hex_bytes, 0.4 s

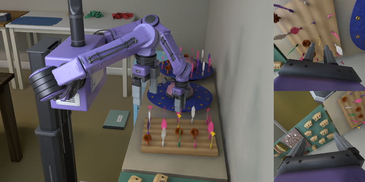R 31 527 1002, 0 100 0, 54 0 84, 94. L 215 810 1408, 0 100 0, 59 0 81, 32. Base. Camera 965, 0 45 89, 100 0 0

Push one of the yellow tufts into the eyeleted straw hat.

8008008008008008000008087FEB43800800800A97800800800
